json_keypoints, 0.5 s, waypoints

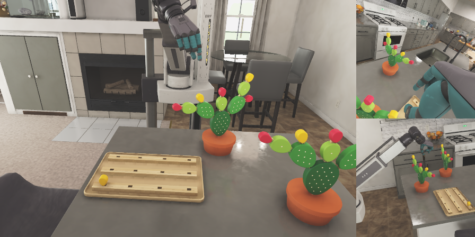R 678 -30 375, 3 30 -95, 98 18 9, 15, tips 15 24 122, 15 72 123, 6 36 87, -8 32 78, -18 32 70. Base. Camera 1416 -187 507, -89 12 -43, 13 99 2
{"arm": {"points": [674.4, -65.9, 489.7, 660.3, -32.9, 373.9, 694.9, -26.4, 376.9], "thumb": [15.2, 23.7, 121.8], "index": [15.2, 71.9, 123.2], "middle": [6.2, 36.1, 86.8], "ring": [-8.5, 31.7, 78.5], "little": [-18.0, 32.3, 70.1]}, "base": [0.0, 0.0, 0.000]}

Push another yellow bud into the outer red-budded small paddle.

{"done": true}
